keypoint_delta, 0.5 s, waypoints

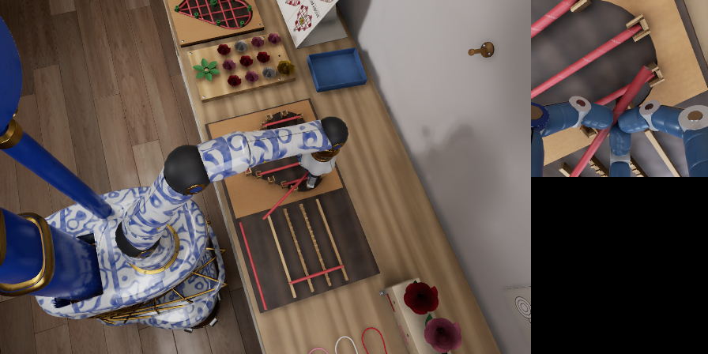R 190 1020 388, -1 100 0, 73 1 -69, 4, tips 0 -15 132, 6 4 132, -6 4 132. Base. Camera 1092, 5 94 34, 100 -6 0

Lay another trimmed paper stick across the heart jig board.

R471500596498500489501500517t500503498i496497497m504497496 B500500500
